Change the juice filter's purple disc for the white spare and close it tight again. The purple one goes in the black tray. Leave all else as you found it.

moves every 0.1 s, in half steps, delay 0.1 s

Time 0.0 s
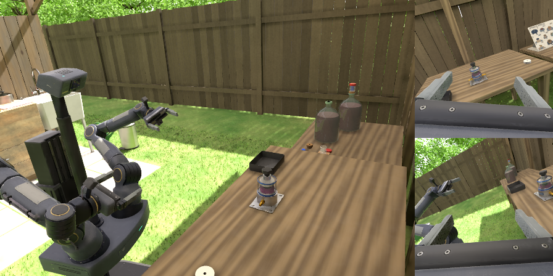C522 R423611451548507588582534453110e330588439 L444602571567507426429535439110e332627620

hold
R500496500 L500496500
R500488500e500490500 L500488500e500490500
R500478500e500476500 L500478500e500478500
R500468500e502464500 L500468500e500466500
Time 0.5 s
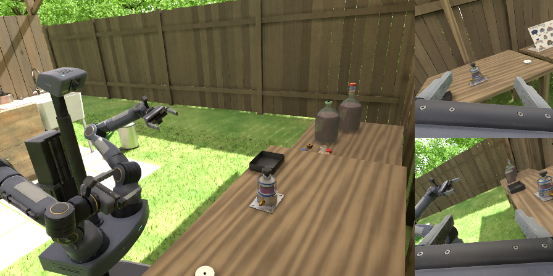C522 R423609451548507588582534453110e330588439 L444601571567507426429535439110e333626620

R500460500e500458500 L500460500e500460500
R500450500e498458500 L500450500e502454498
R500448500e496460498 L500448500e502454498
R500452500e498460498 L500450500e502454498
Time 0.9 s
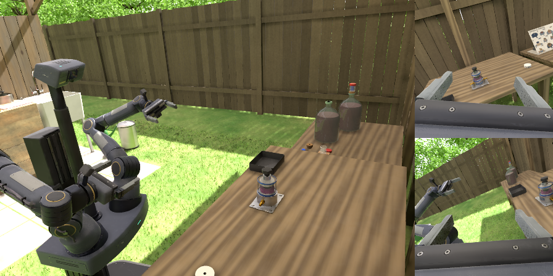C522 R423599451548507588582534453110e330579439 L444591571567507426429535439110e333617620

R500456500e500458500 L500456500e500458500
R500460500e500458500 L500462500e500462500
R500458500e500458500 L500460500e500460500
R500460500e500458500 L500460498e500460500
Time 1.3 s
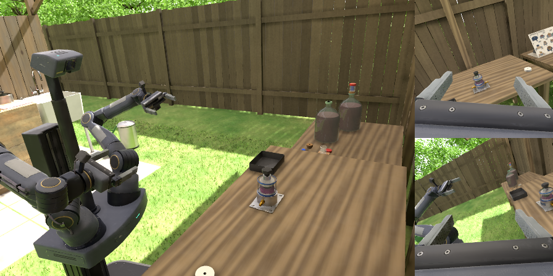C522 R423590451548507588582534453110e330571439 L444581572567507426429535439110e333608620

R500460500e500458500 L500460498e500460500
R500458500e500458500 L500456500e500458500
R500458500e500458500 L500458500e500458500
R500460500e500458500 L500460500e500460500
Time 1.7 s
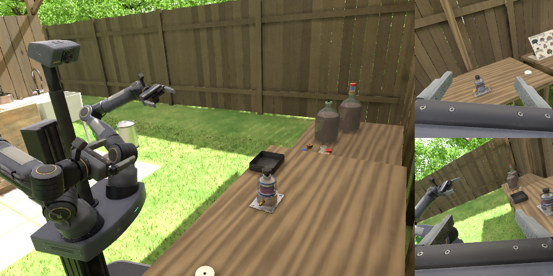C522 R423581451548507588582534453110e330562439 L444572571567507426429535439110e333599620

R500458500e500458500 L500458500e500458500
R500458500e500458500 L500458500e500458500
R500458500e500458500 L500458500e500458500
R500456500e500458500 L500456500e500458500
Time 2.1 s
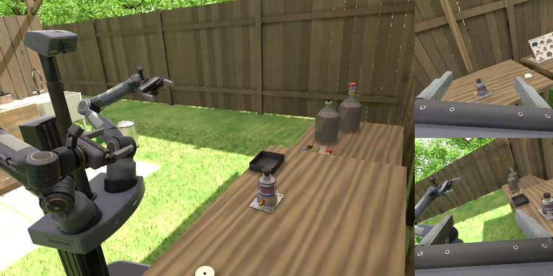C522 R423572451548507588582534453110e330553439 L444563571567507426429535439110e333590620

R500458500e500458500 L500458500e500460500
R500458500e500458500 L500458500e500458500
R500458500e500458500 L500458500e500458500
R500464500e502458502 L500464500e498462502
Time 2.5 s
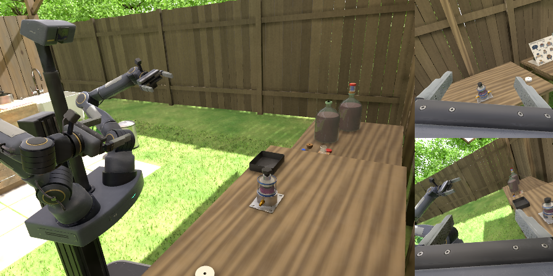C522 R423563451548507588582534453110e330544439 L444554571567507426429535439110e333581620

R500472500e506458501 L500474500e498468502
R500484500e504472502 L500484500e498480502
hold
hold
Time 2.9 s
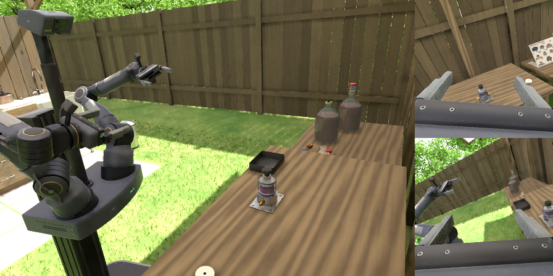C522 R423558451548507588582534453110e331536439 L444550571567507426429535439110e332574620

hold
hold
B501501500
B505507499
B512516498
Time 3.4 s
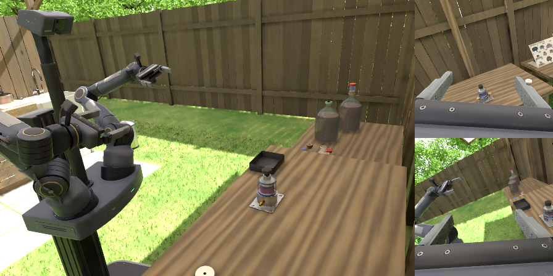C522 R423558451548507588582534453110e331536439 L444549571567507426429535439110e333574621

B519526496
B525534495
B530541495
B535547494
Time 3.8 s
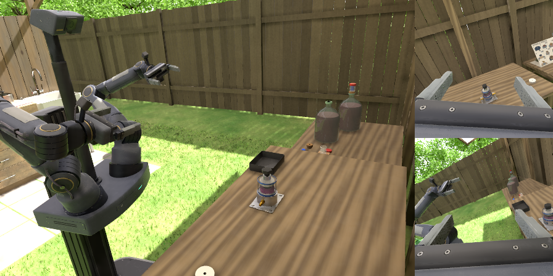C522 R433558457549507587581534452110e340536446 L454549578566507425428535440110e344574628

B537550493
B539553492
B539553493
B538551493
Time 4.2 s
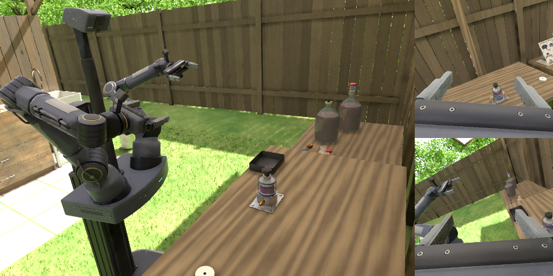C522 R453558471550507586580534450110e360536462 L477549591565507424427535441110e367574643

B536548493
B533544494
B528538495
B522530496
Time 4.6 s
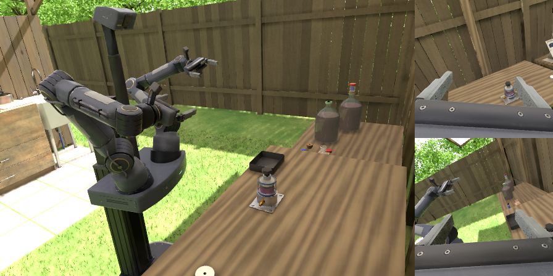C522 R474558484552507585579534449110e380536477 L500550604563507423426534443110e391574658

B514520497
B508511498
hold
hold
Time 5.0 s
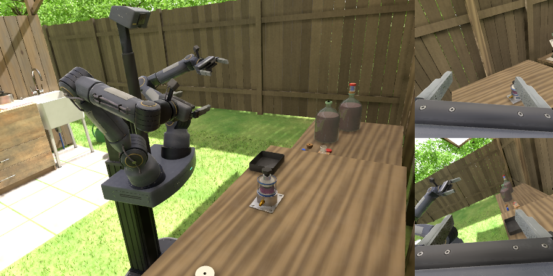C522 R483558490553507585579534448110e389536483 L511550609562507422425534443110e402574665

hold
hold
hold
hold
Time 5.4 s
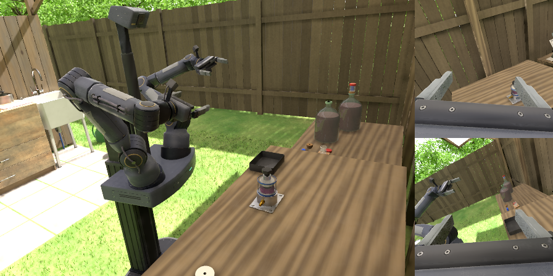C522 R482558490553507585579534448110e389536483 L510549609562507422425535443110e402574665

hold
E498502
E483519
E456548
E430577
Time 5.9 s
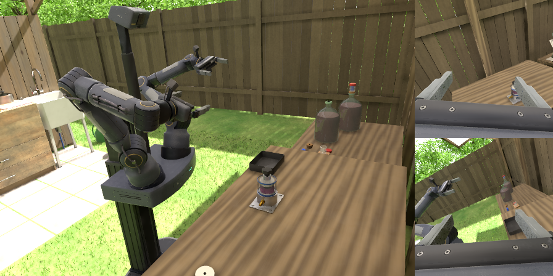C522 R483558490553507585579534448110e389536483 L510549609562507422425535443110e402574665

E417591
E424583
E449555
hold
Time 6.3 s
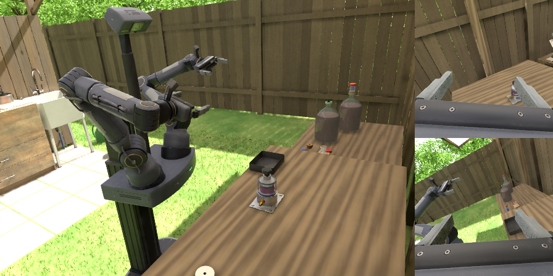C522 R483558490553507585579534448110e389536483 L510549609562507422425535443110e402574665

hold
hold
hold
hold
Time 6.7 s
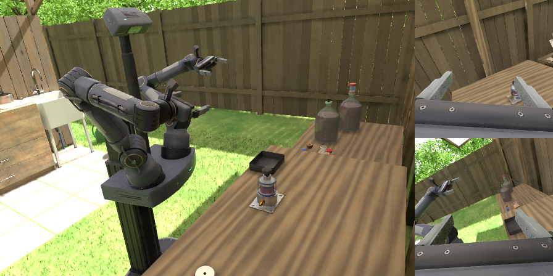C522 R483558490553507585579534448110e389536483 L510549609562507422425535443110e402574665

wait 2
L502498499
L507494496501498497500
L512490492503498493500
L518484488504498492500e509480496
L525480483505496489500e514468488
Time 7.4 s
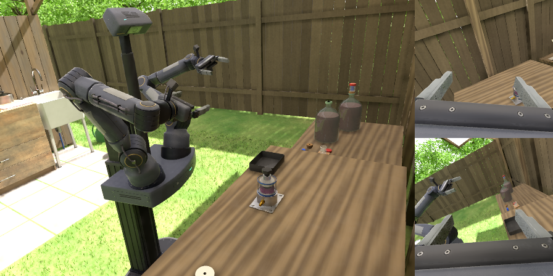C522 R482558490553507585579534448110e389536483 L512548608563506423427537443110e403573665

L533476478507494486500e518464488
L539472472509492484500e524462489
L545470470509490482500e527458487
L552470466511490481500e533452485
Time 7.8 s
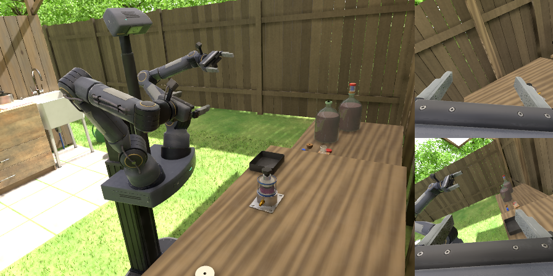C522 R483558490553507585579534448110e389536483 L520542602567504426434548442110e407566662

L557472459511490481500e541448482
L562474456513488479500e546448479
L569478452516484480500e551446476
L574486448518482481500e558444471
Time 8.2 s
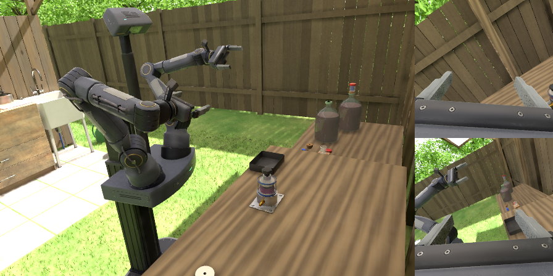C522 R483558490553507585579534448110e389536483 L531537595572501431445560443110e416555658

L576496444521482481500e564446467
L580506444522482483500e571448462
L580518444524480486500e576450459
L583534444527476489500
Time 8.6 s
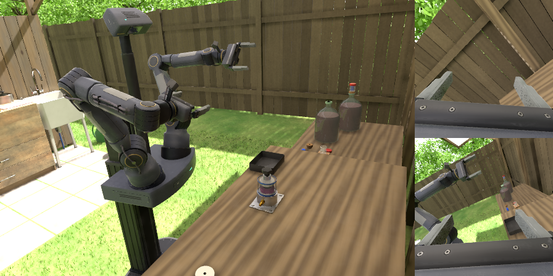C522 R483558490553507585578534448110e389536483 L549537582582500443463577448110e429543651

L581548446530476492500e589460453
L580566447534476497500e596468450
L573584451537474502500
L564596455538474506500
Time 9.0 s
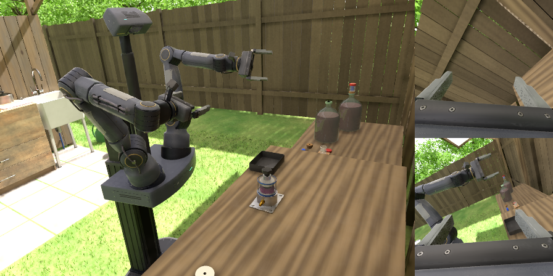C522 R483558490553507584578534448110e389536483 L567549570591509459474589462110e448534641

L554598452529476514500
L543586438507476524500
L527556415475474534500e600508438
L513532393447470543500e600518438
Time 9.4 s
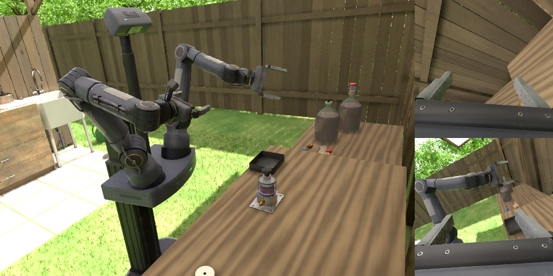C522 R483558490553507584578534448110e389536483 L578567560594523476470591472110e470532628

L502518391437468547500e590524437
L487520394444468549500e581528434
L470532397455470554500e575534433
L454546403463476561500e571540433
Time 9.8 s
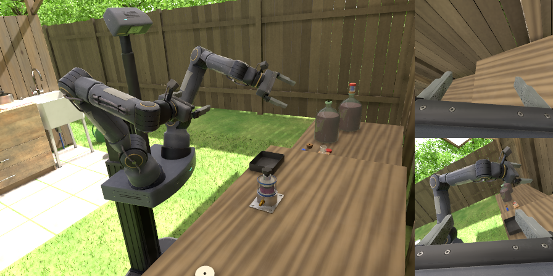C522 R483558490553507584578534448110e389536483 L578574533585551483454553428110e489536614

L442558409473482564500e568544436
L437568420485492563500e563550436
L439578430500502558500e558554435
L452582446511512545500e550556438
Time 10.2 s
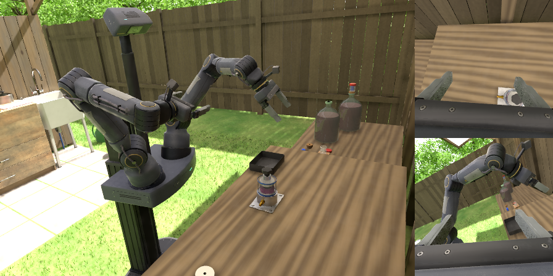C522 R483558490553507585578534448110e389536483 L567585516559578481448520417110e504546600

L461584459519520535500e543556442
L466582470519522528500e538556448
L467580476518522527500e533556452
L468576481517522525500e528554455
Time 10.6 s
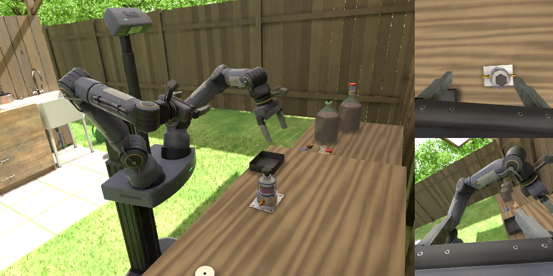C522 R483558489553507585578534448110e389536483 L558605505529595487432511427110e513557588

L468566485516520523500e522548461
L469560489514518522500e519546463
L473550492511516519500e514542471
L477544494508514516500e511538476
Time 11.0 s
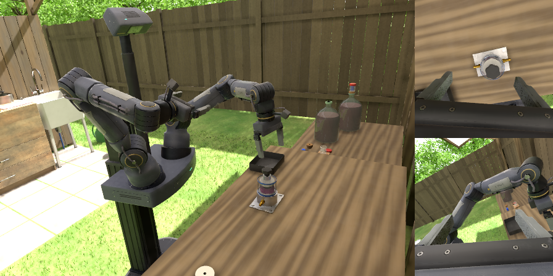C522 R483558489553507585579534448110e389536483 L551620502511599495421506439110e518568579

L479534497507512514500
L482526498505508511500
L487518499503506508500
L491510501
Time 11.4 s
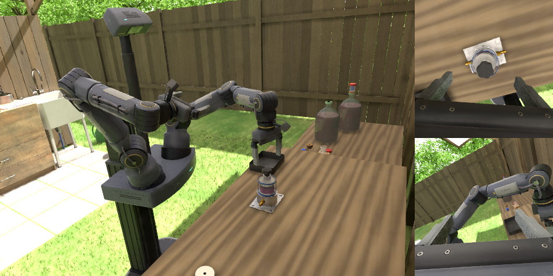C522 R483558489553507585579534448110e389536483 L547627500501600499416501446110e520574575

L495504503501502502500
hold
L499498503
hold
hold
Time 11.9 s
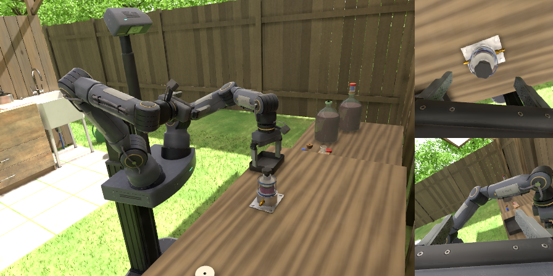C522 R483558489553507585579534448110e389536483 L547628500500600500415500447110e520575574

hold
hold
L498496504
hold
L498498504
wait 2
R512516497497506502490 L499504503500542500460
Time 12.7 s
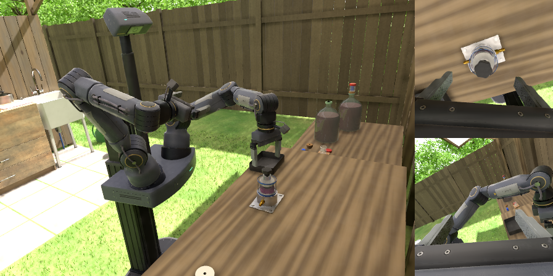C522 R483558489553507585579534448110e389536483 L547628501500600500415500447110e520575574

R527536487492514506500 L499510503500584500460
R545554477488522508500 L501518504500600500460
R553566472485528510500 L501520504500602500500
R558572468483532511500 L499520503498602501500
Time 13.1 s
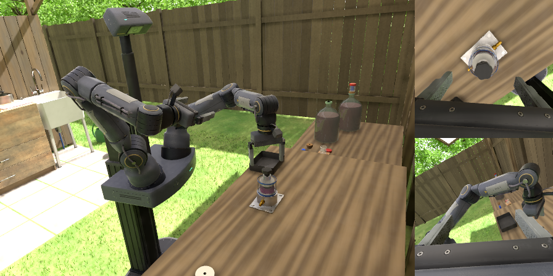C522 R488565486560512579572534440106e392534484 L547630501500600500400500493110e522577575

R557574467482534512500 L499520503500602500460
R557572467483532511500 L498518504500600500473
R557572467483532511500 L498514504500600500500
R554572466482532512500 L499512503500600500500
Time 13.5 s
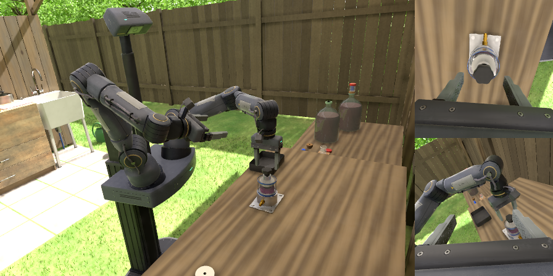C522 R501581479575527561553531421100e400532485 L547635501500600500423500564070e524581576

R554572466482534512500 L499512503500604500500
R554570466483534511500 L499512503500600500500
R555572463483534511500 L499512503500602500500
R553572464482532512500 L498512501500604500500
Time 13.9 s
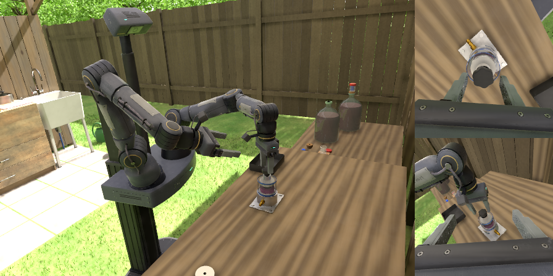C522 R513597471584540537530524408100e410531486 L547638501500600500486500599056e525584576

R553570464482532512500e583500517 L498512501500604500500
R553568464483532511500e590504519 L498512504500602500500
R553570464483534511500e595510520 L498512504500594500500
R552570466483532511500e597518522 L499510503500560500500
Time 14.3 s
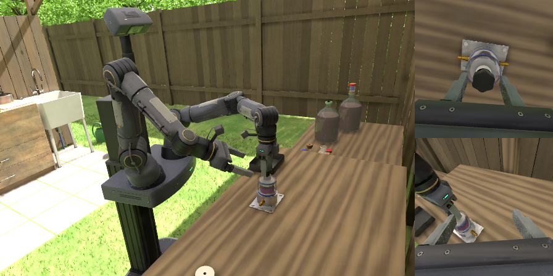C522 R525612463585550512506513401100e427531489 L547640501500600500558500581056e526587576

R548564468485530510500e595522528 L498508501500524500472
R538548474487522506500
R525532483491516504500
R512512492
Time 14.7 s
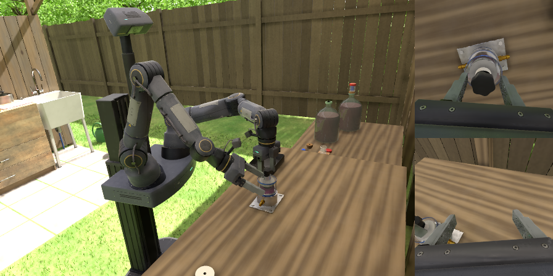C522 R535627455581557489485502401100e446535495 L547643501500600500578500563056e527589576

hold
hold
R499498503
hold
hold
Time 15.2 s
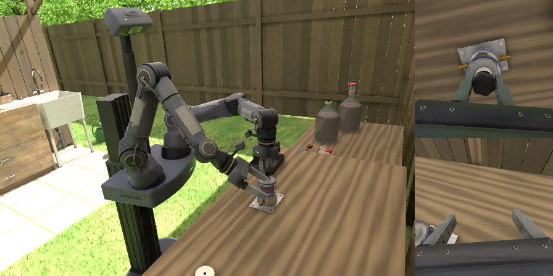C522 R537629454581557485481500402100e449536496 L547642501500600500578500563036e527589576

hold
hold
R498498504
R499496506
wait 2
R498498504
hold
L501498504500492500500
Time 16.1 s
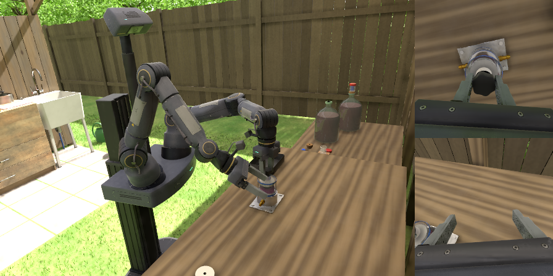C522 R537628455581557485481500402100e449536497 L547642501500600500578500563036e527589576

L501498504500452500500
L501498504500410500500
L501498504500392500500
L501498504500384500500
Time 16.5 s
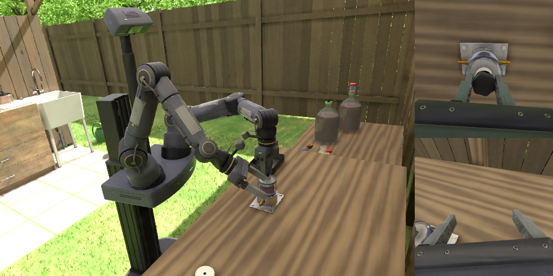C522 R537628455581557485481500402100e449536497 L547642501500600500554500584036e526588576

L501498504500386500500
L501498504500382500500e499498498
L501498504500386500500
L502498506500384500500
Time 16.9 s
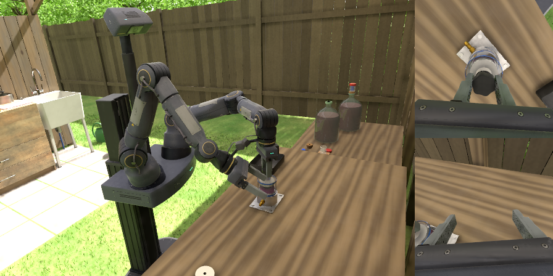C522 R537628455581557485481500402100e449536497 L547642500500600500473500596036e526586576

L500498507500384500500
L500498507502384499500
L500498507502384499500
L500498507500386500500
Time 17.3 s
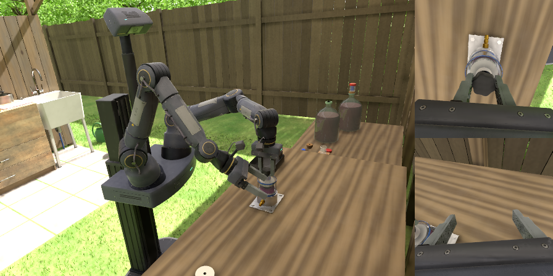C522 R537628455581557485481500402100e449536497 L547642500500600500410500545036e525584576

L500498507500386500500
L498498508503384501500
L498498508503386501500
L497498507501386502500
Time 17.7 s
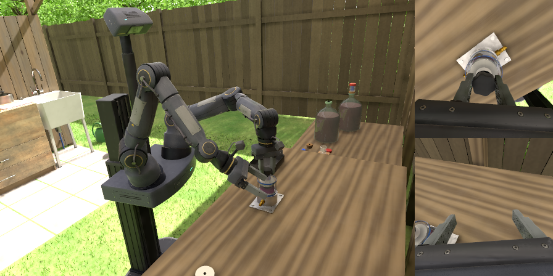C522 R537628455581557485481500402100e449536497 L547642500500600499407500463036e524582576

L497498507501382502500
L497498507501384502500
L497498507500384500500
L497498507500386500500
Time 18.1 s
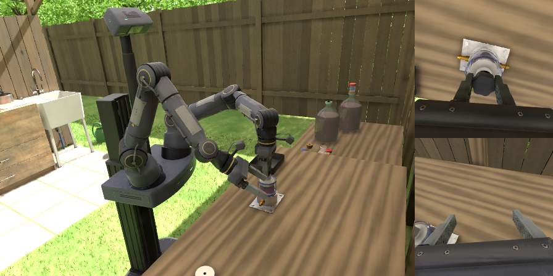C522 R537628455581557485481500402100e449536497 L547642500500600500465500406036e522579575

L497498507500384500500
L496498505500384500500
L496498505500384500500
L496498505500388500500
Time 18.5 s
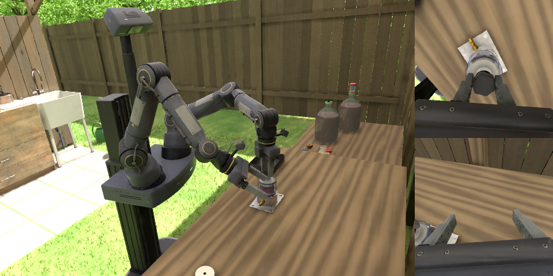C522 R537628455581557485481500402100e449536497 L547642501500600500547500412036e521576574

L498498504500384500500
L498498504500392500511
L498498504500430500500
L498498504500474500500
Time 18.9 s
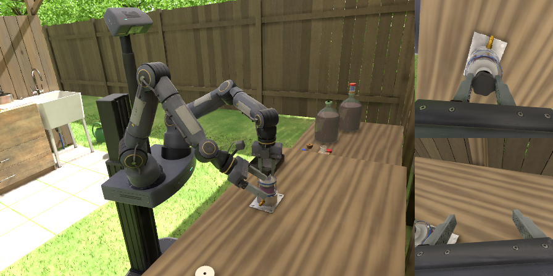C522 R537628455581557485481500402100e449536497 L547642501500600500596500473036e519573573

hold
hold
R498498501
hold
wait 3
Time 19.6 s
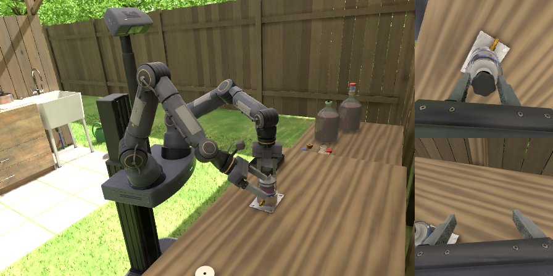C522 R537628455581557485481500402100e449536497 L547642501500600500599500484047e518572573

L498498501500546500500
L497498499500592500500
L497500499500612500500
L500498500500614500500
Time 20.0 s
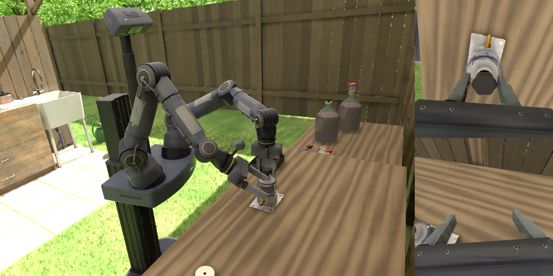C522 R537628455581557485481500402100e449536497 L547642501500600500588500453047e519574573

L499498503500616500500
L499498503498612501500
L498500501498614501500
L498498501500612500500
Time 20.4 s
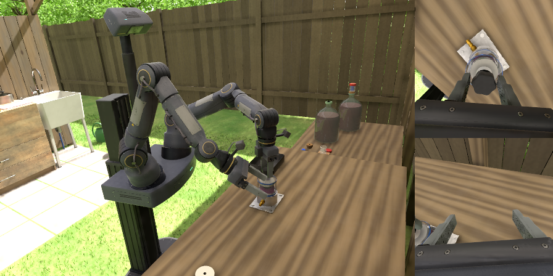C522 R537628455581557485481500402100e449536497 L547642501499600500513500401047e521577574

L498498501499612498500
L498498501499612498500
L498500504500614500500
L498500504500614500500
